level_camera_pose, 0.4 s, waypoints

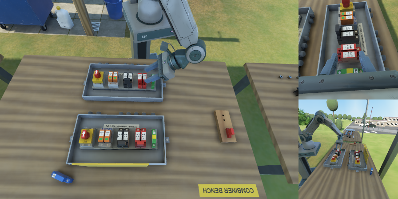R 20 523 389, -75 66 -1, -1 0 100, 51. Base. Camera 606, 4 89 45, 100 -5 0
R505631347425566499499500600051 B500500500

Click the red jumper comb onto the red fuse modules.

R530625333431565467457500590029
